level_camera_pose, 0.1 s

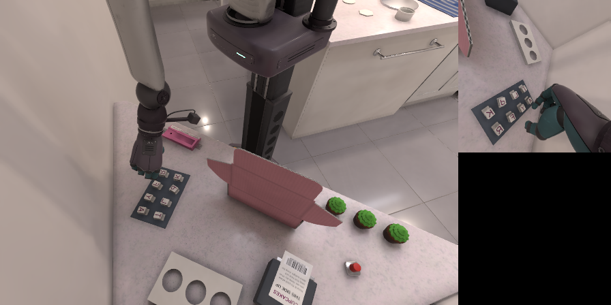R -217 549 316, -30 94 16, 2 18 -98, 16, tips 15 25 125, 15 68 126, 6 43 74, -10 40 66, -21 39 59. Base. Camera 693, 1 82 57, 100 -1 0
R446637329470594516502518402016t500500500i500500500m500500500r500500500l500500500 B500500500

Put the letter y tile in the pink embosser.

R440642326481597512492510401016m500500499
